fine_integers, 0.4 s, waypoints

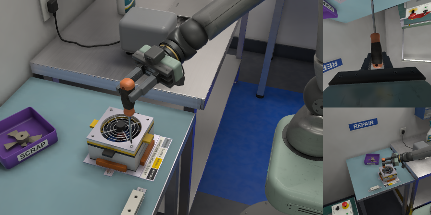R 477 275 1053, 41 88 -23, -91 42 0, 30. Base. Camera 191 894 1586, 24 -72 -65, -95 -32 0
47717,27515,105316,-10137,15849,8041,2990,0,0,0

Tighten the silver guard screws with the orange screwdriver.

47710,27514,104916,-10163,15837,8033,0,35,-1,1
